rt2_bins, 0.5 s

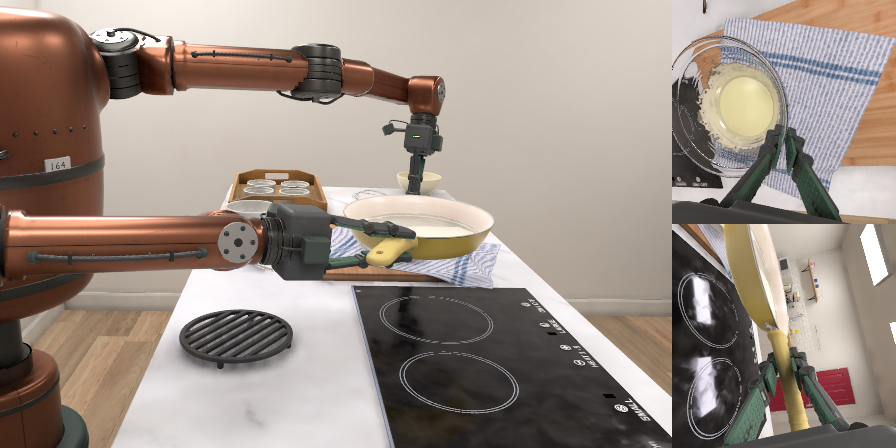R 632 348 185, 45 89 -11, 1 11 99, 22. L 325 849 112, 8 -23 -97, -32 92 -24, 8. Camera 1104 -350 450, -62 73 -27, 75 66 4

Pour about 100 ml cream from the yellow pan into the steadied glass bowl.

0 84 183 166 98 113 142 255 128 128 128 128 128 128 254
